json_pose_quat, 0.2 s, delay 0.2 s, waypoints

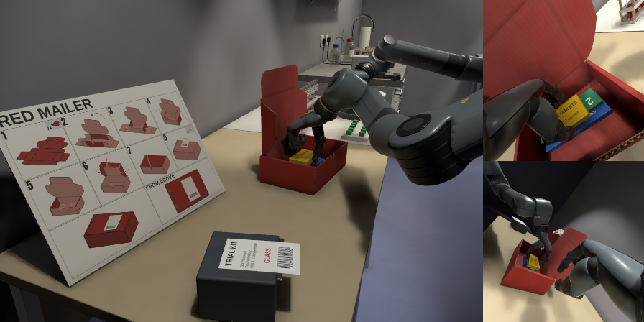R 545 -278 158, 28 48 -83, 42 71 56, 4, tips 17 32 123, 25 61 125, 6 44 75, -13 40 67. L 591 -67 55, -1 0 -100, -99 16 1, 46, tips 17 -16 123, 26 -79 125, 6 -79 124, -14 -43 56. Base. Camera 354 867 404, 39 -85 -36, -91 -41 -1
{"right": {"position": [0.545, -0.278, 0.158], "rotation": [0.076, 0.252, 0.922, 0.284], "gripper": 0.004, "thumb": [0.017, 0.032, 0.123], "index": [0.025, 0.061, 0.125], "middle": [0.006, 0.044, 0.075], "ring": [-0.013, 0.040, 0.067]}, "left": {"position": [0.591, -0.067, 0.055], "rotation": [0.004, 0.646, -0.763, -0.006], "gripper": 0.046, "thumb": [0.017, -0.016, 0.123], "index": [0.026, -0.079, 0.125], "middle": [0.006, -0.079, 0.124], "ring": [-0.014, -0.043, 0.056]}, "base": [0.000, 0.000, 0.000]}

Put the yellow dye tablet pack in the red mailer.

{"right": {"position": [0.546, -0.278, 0.158], "thumb": [0.017, 0.032, 0.124], "index": [0.025, 0.062, 0.125], "middle": [0.006, 0.043, 0.075]}, "left": {"position": [0.591, -0.067, 0.049], "gripper": 0.052, "thumb": [0.017, -0.013, 0.123], "index": [0.027, -0.082, 0.125], "middle": [0.006, -0.081, 0.124], "ring": [-0.013, -0.042, 0.056]}}
